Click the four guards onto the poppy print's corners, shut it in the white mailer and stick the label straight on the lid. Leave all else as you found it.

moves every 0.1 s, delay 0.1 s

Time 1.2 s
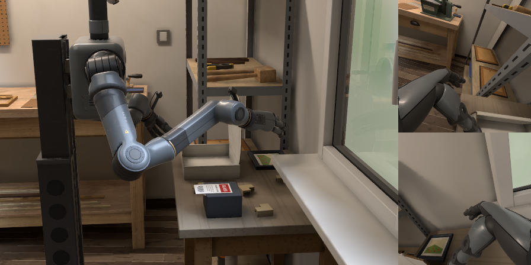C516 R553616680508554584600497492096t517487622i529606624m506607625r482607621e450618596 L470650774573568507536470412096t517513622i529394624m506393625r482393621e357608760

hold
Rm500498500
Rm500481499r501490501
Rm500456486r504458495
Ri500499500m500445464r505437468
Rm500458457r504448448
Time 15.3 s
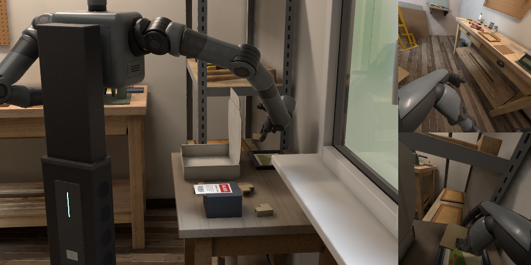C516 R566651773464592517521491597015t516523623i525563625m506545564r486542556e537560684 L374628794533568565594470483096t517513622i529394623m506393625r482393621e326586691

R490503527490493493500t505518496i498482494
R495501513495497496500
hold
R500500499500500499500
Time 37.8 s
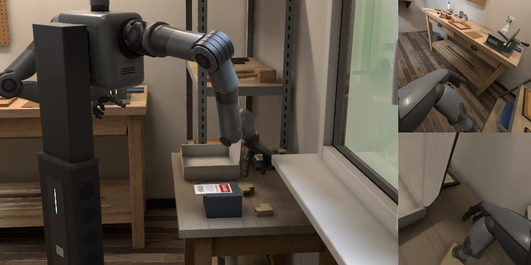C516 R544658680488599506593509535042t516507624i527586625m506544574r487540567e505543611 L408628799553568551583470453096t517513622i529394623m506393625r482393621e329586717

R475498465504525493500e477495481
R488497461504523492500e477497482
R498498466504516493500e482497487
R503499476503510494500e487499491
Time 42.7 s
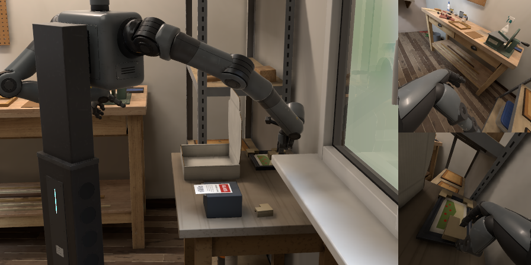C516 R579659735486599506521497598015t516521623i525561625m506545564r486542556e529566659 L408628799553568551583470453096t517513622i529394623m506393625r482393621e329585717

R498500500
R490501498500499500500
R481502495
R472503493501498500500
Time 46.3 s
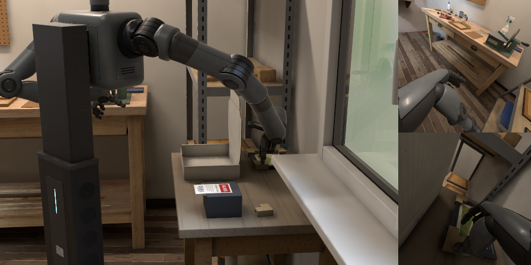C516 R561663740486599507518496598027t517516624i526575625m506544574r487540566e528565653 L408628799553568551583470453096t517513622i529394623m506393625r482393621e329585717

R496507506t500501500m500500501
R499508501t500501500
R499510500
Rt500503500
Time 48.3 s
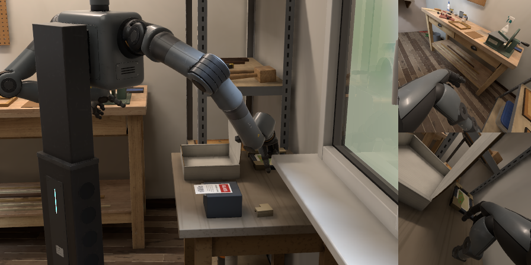C516 R559656692524597508518487597042t517506624i527586625m506544575r487540567e500560610 L408628799553568551583470453096t517513622i529394623m506393625r482393621e329585717

R471507444498490493500
R471507445500488496500
R476506442501487498500
R482505440502488500500
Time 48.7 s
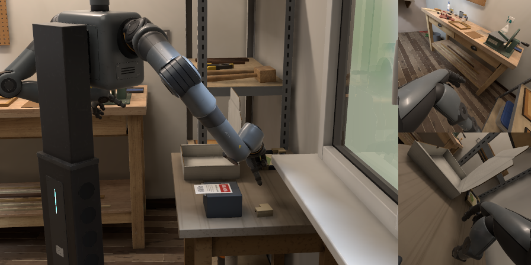C516 R547658667530595512501487599042t517506624i527586625m506544575r487540567e482559600 L408628799553568551583470453096t517513622i529394623m506393625r482393621e329586717

R490503439503490501500e480498492
R497501438503492502500
R502499440503494503500
R505498447503495504500
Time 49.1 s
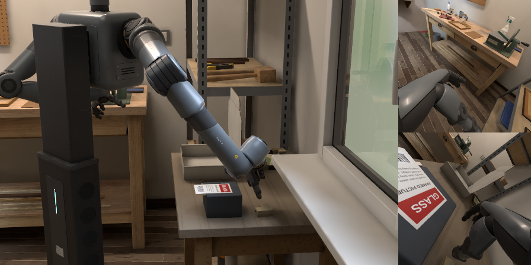C516 R545658641526595520489482598042t517506624i527586625m506544575r487540567e476558597 L408628799553568551583470453096t517513622i529394623m506393625r482393621e329586717

R506498460502497503500
R505498474501499502500
R502499487
R501500496
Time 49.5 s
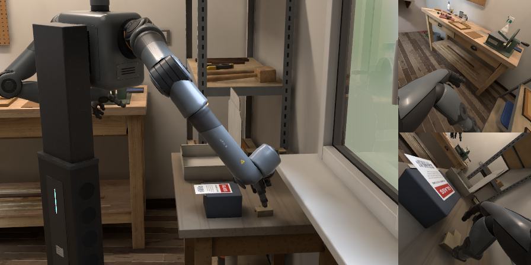C516 R546657628522595523486479597042t517506624i527586625m506544575r487540567e479559598 L408628799553568551583470453096t517513622i529394623m506393625r482393621e329586717

hold
hold
hold
hold
R499507499500499500500t500505500i499495500
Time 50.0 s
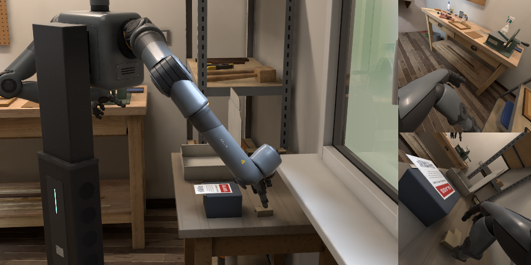C516 R546658628522595523487480597042t517506624i527586625m506544575r487540567e479559598 L408628799553568551583470453096t517513622i529394623m506393625r482393621e329586717

R499515497t500510500i499489500
R500519497t500511500i499489500
R500519498t500509500i499488500
R500517499t500507500i499487500
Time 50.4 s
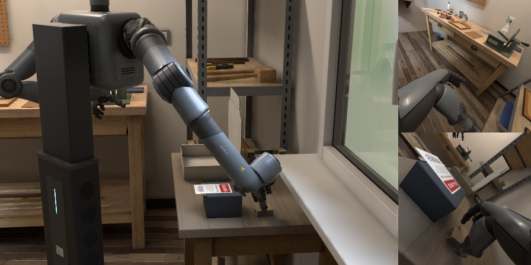C516 R546665627522595523486479597025t517517624i526573625m506544575r487540567e480565601 L408628799553568551583470453096t517513622i529394623m506393625r482393621e329586717

R500513500499499500500t500507500i499487500
R500506500t500509500i499487500
Rt500504500i500498499
Rt501504499i499493497m500500499r500500499
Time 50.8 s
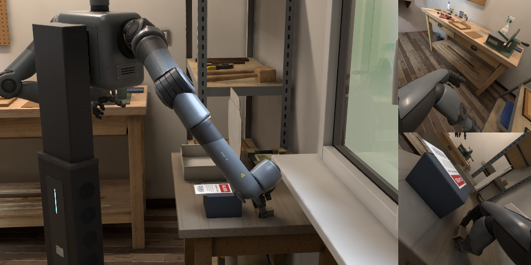C516 R546668627521595523485480597016t516522624i525564626m506544575r487540567e481568603 L408628799553568551583470453096t517513622i529394623m506393625r482393621e329586717

Rt502511497i499487494m500500497r500500497
R500501500t503513497i499485495
R500501500t503515497i499485495m500500497r500500497
Rt503513497i499487495m500500497r500500497
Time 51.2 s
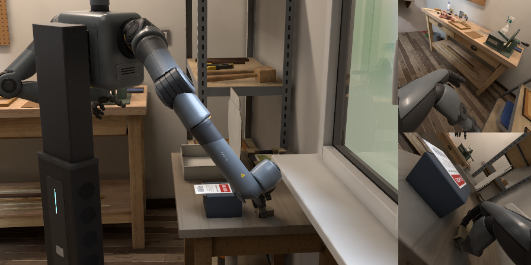C516 R546668627521595523485480597015t516522623i525562625m506544571r487540563e481568603 L408628799553568551583470453096t517513622i529394623m506393625r482393621e329586717

Rt503515497i499485495m500500497r500500497
Rt503513497i499487495m500500497r500500497
Rt503511498i499489497m500500497r500500497
Rt503513498i499487496m500500497
Rt503515497i499485495m500500497r500501498
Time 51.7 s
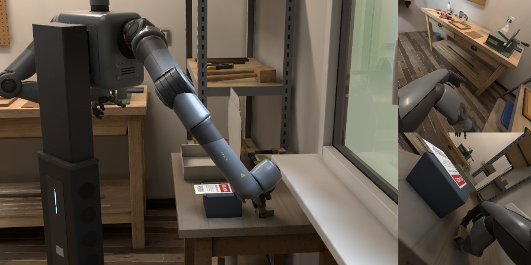C516 R546668627521595523485480597015t516522623i525563625m506544567r487540559e481568603 L408628799553568551583470453096t517513622i529394623m506393625r482393621e329586717

R500499501i499484494m500500497
R499491506501501500500r500501499
R498482515502502500500t503510498i499489496m500501498r500501499
R496480531503503500500t503506499i500494498r500501499
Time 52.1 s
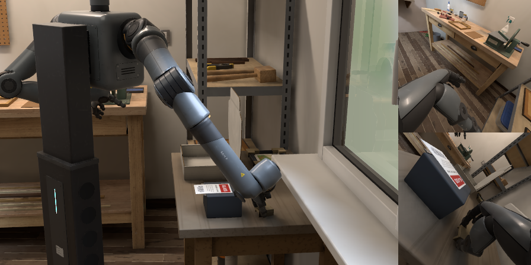C516 R546666629522595523486479597015t516522623i525562625m506544564r487541558e480565601 L408628799553568551583470453096t517513622i529394623m506393625r482393621e329586717

R494481545504504501500r500501499
R494484554504505501500t502507499r500501499
R496486558504506500500
R500486559504507498500
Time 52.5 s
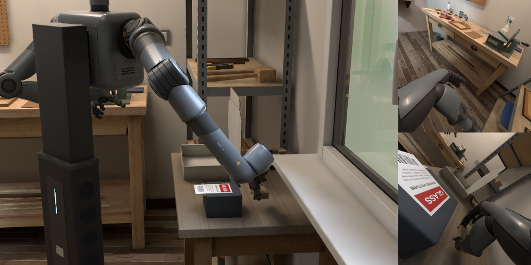C516 R544659646522594526492475597016t517521623i525563625m506545563r486542557e477561598 L408628799553568551583470453096t517513622i529394623m506393625r482393621e329586717

R505486559502507497500t501509499i499492498
R512487558500508496500t501511498i499490497
R519489556499508495500t501512498i499489497
R524493555498506496500t502514497i499487496
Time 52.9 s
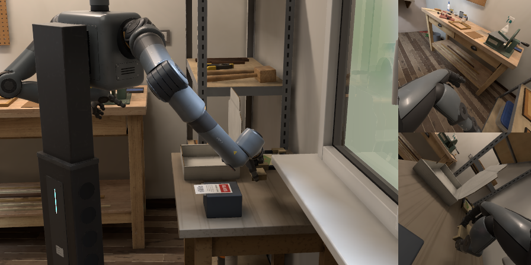C516 R548652675530592525503473596016t516522623i525563625m506545563r486543556e479564600 L408628799553568551583470453096t517513622i529394623m506393625r482393621e329586717

R528497555498505498500t503515497i499485495
R530501554498503500500t503516496
R531505552
R533508550498501502500
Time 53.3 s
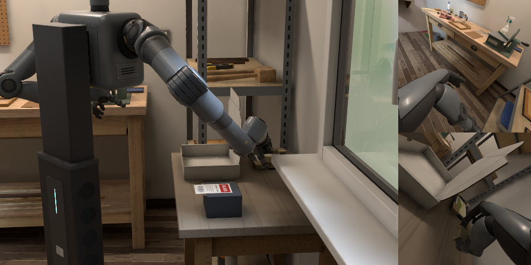C516 R561652699534592520508476597015t516522623i525562625m506545563r486543556e498569612 L408628799553568551583470453096t517513622i529394623m506393625r482393621e329586717

R536509547498501503500
R539509541498500503500
R538510535498499503500
R531508525498498503500
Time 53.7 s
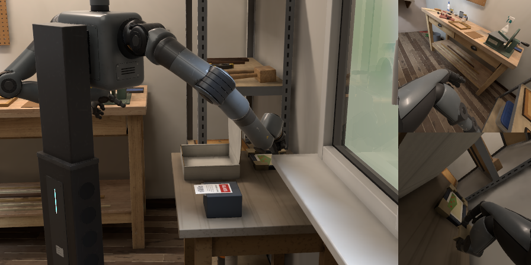C516 R577657718529594517510479597015t515522623i525562625m506545563r486543556e516571632 L408628799553568551583470453096t517513622i529394623m506393625r482393621e329586717

R520505516
R510502508499500501500
Rt504513498i499487496
Rt503508499i499492498
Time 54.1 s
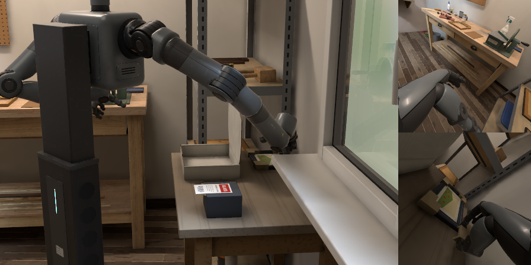C516 R585659724526595515509482598015t515522623i525562625m506545563r486543556e520572640 L408628799553568551583470453096t517513622i529394623m506393625r482393621e329586717

Rt503506499i499494498
R500500502
R501501512
R502502522
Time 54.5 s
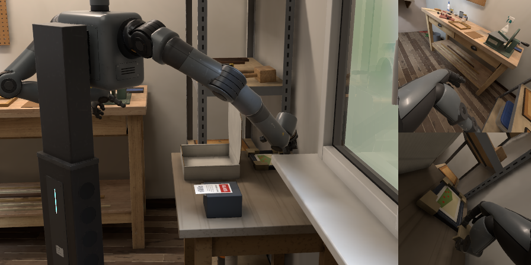C516 R585659724526595515509482598016t517521623i525563625m506545563r486543556e521572642 L408628799553568551583470453096t517513622i529394623m506393625r482393621e329586717

R502506526500499499500
R502511523
R501513513
R500512503
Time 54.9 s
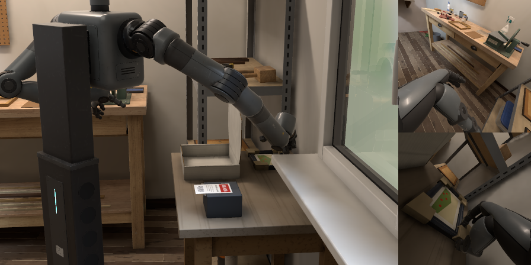C516 R586663735527595516508482598016t517521623i525563625m506545563r486543556e521577651 L408628799553568551583470453096t517513622i529394623m506393625r482393621e329586717

R497508501
R495503503
R495500504
R496500504
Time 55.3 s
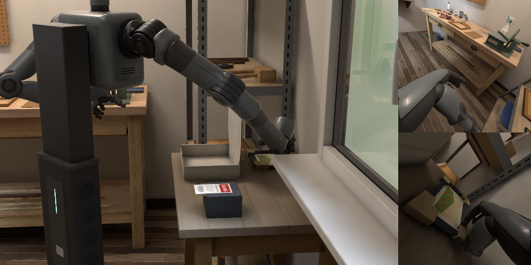C516 R585666735527595516508481598016t517521623i525563625m506545563r486543556e521578652 L408628799553568551583470453096t517513622i529394623m506393625r482393621e329586717

R497502503
R498503501
R500504500
R500504500
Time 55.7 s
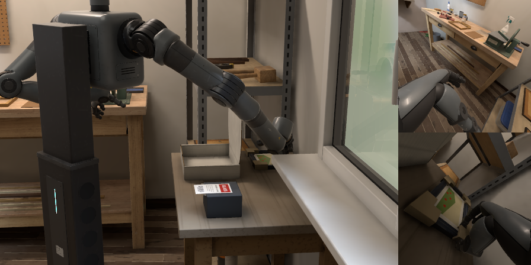C516 R584667736527595516508482598016t517521623i525562625m506545563r486543556e520579652 L408628799553568551583470453096t517513622i529394623m506393625r482393621e329586717

R500504500
R500504500
hold
Rt501509499i499492498
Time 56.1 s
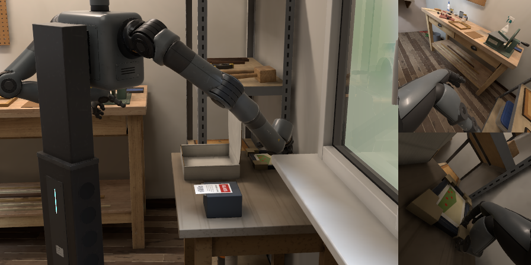C516 R584668737527595516508481598016t516521623i525563625m506545563r486543556e520580653 L408628799553568551583470453096t517513622i529394623m506393625r482393621e329586717

Rt501510498i499490497
Rt502512498i499489496
Rt503513497i499487495
Rt502511498i499489496
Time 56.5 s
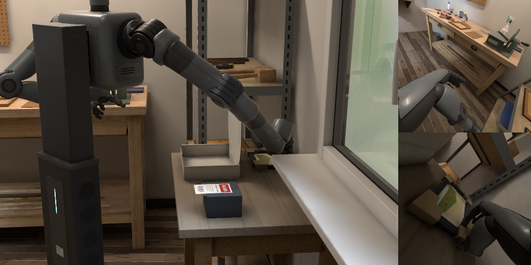C516 R584668737527595516508481598015t516522623i525563625m506545563r486543556e520580653 L408628799553568551583470453096t517513622i529394623m506393625r482393621e329586717

R500500499t501504499i500497499
R500499500t500499500i500501500
Rt500498500i500502500
Rt500498500i500502500
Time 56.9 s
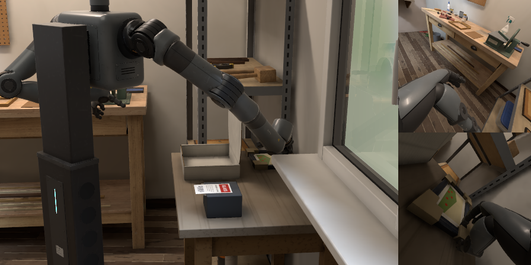C516 R584668737527595516508482598017t515521623i525564625m506545563r486543556e520580653 L408628799553568551583470453096t517513622i529394623m506393625r482393621e329586717

Rt500498500i500502500
R500498500t501495500i501507500m500500502r500499502
R500493500t501495500i501510500m500499506r500499505
R500487500t501497500m500498507r500497506
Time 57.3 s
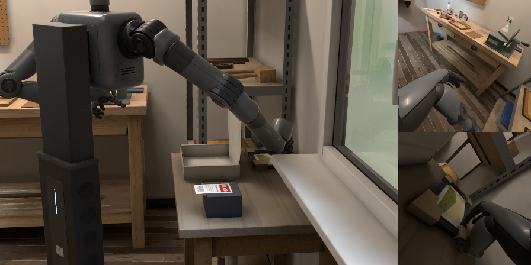C516 R584667737527595516508482598023t516517623i526569625m506545564r487542557e520579652 L408628799553568551583470453096t517513622i529394623m506393625r482393621e329586717

R502485504t501501500m500499507r500498506
R505486509m500500506r500499505
R507492514r500500504
R509498517
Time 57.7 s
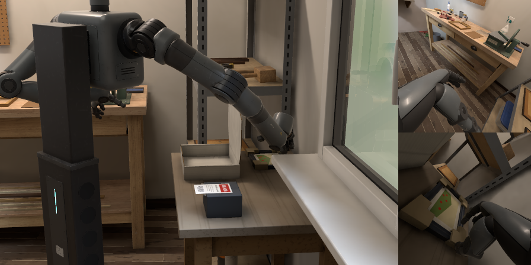C516 R586661739527595516508481598026t517517623i526575625m506543573r487540565e523575653 L408628799553568551583470453096t517513622i529394623m506393625r482393621e329586717

R507504514
R504507507
R501508502
R500509500t500501501
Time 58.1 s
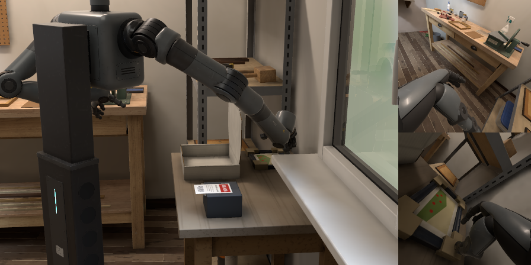C516 R588663744527595515508482598027t517516623i526575625m506544574r487540566e523577659 L408628799553568551583470453096t517513622i529394623m506393625r482393621e329586717

hold
Rt501501501m500500501
R501509501501499500500
Rt502501501 L502500501
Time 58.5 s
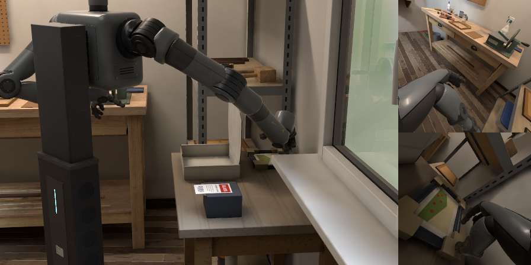C516 R588663744527595515509482598026t516517623i526575625m506544575r487540566e523577659 L407628799553568551583470453096t517513622i529394623m506393625r482393621e329586717

hold
R501507501t502501501
R500499502
R496489504500498500500
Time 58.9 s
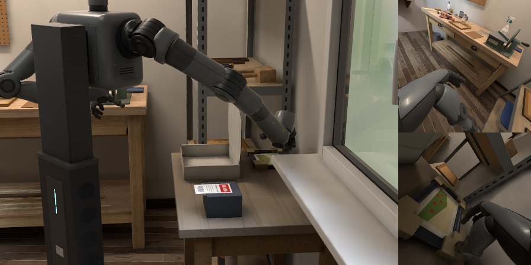C516 R588663744527595515508482598025t516518624i526575625m506544575r487540566e523577659 L407628799553568551583470453096t517513622i529394623m506393625r482393621e329586717

R484482510497494501500
R470481515494490502500t500499499
R468485520492489503500
R475490522492489504500e511479523
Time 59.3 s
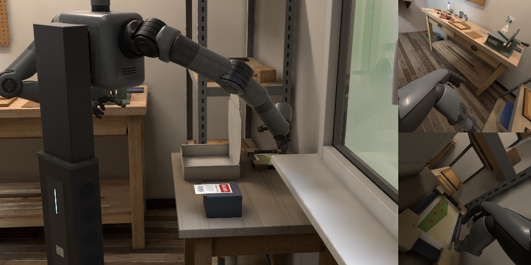C516 R579656749524596512498488599025t518518624i526575625m506544575r487540566e529565660 L408628799553568551583470453096t517513622i529394623m506393625r482393621e329586717

R485494521493491505500t499500500e506488525
R493498517494494504500
R498498510
R499499503499500501500 L500500499
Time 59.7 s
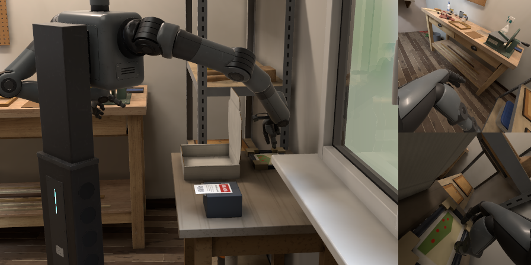C516 R573654758518598505487498599026t517518624i526575625m506544575r487540566e531561669 L408628799553568551583470453096t517513622i529394623m506393625r482393621e329585717

hold
hold
R500500500
Re502494502
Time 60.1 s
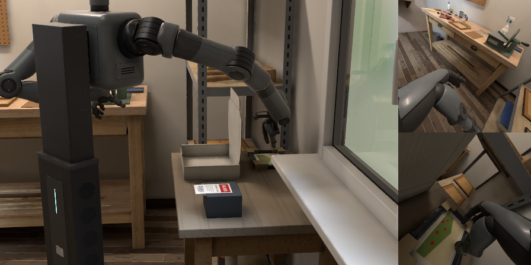C516 R573654758517598504487498599025t517518624i526575625m506544575r487540566e531561669 L408628799553568551583470453096t517513622i529394623m506393625r482393621e329586717

Re503489504
Re503488505
Re503488506
Re502487506
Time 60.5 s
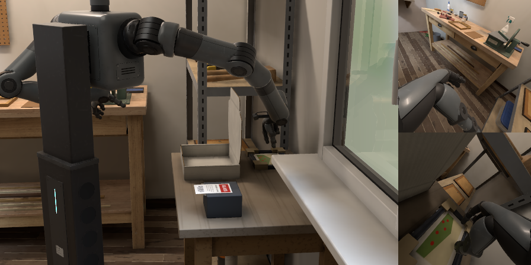C516 R573654758517598504487498599025t517518624i526575625m506544575r487540566e533556672 L408628799553568551583470453096t517513622i529394623m506393625r482393621e329586717

Re502489507
Re502490507
R500500500
R500500500
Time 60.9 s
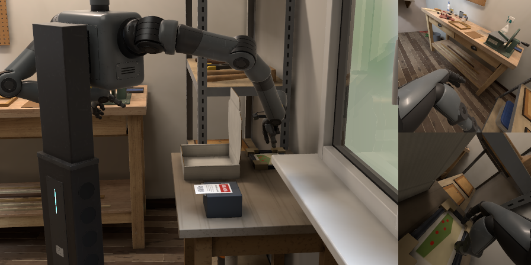C516 R573654758517598504487498599025t517518624i526575625m506544575r487540566e533552674 L408628799553568551583470453096t517513622i529394623m506393625r482393621e329586717

hold
hold
hold
Rt500496500i501506500m500501502r500500501
Rt499480501i502523498m500509519r500501511
